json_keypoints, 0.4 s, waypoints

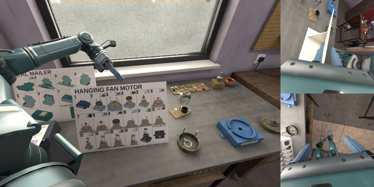R 351 -261 335, 1 0 -100, -37 -93 0, 110. L 453 383 289, 14 -73 -66, -65 -57 50, 25. Base. Camera 101 48 575, 66 44 -61, 55 -83 0
{"right": {"points": [350.0, -261.0, 454.9, 375.0, -200.7, 335.0, 326.4, -321.3, 334.7]}, "left": {"points": [436.5, 471.6, 368.6, 438.2, 370.6, 300.1, 467.5, 396.2, 277.8]}, "base": [0.0, 0.0, 0.000]}

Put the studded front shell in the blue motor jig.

{"right": {"points": [350.2, -260.9, 454.8, 375.2, -200.6, 334.9, 326.6, -321.1, 334.7]}, "left": {"points": [452.4, 448.8, 397.1, 426.9, 341.6, 333.4, 487.4, 385.0, 292.6]}, "base": [0.0, 0.1, 0.000]}
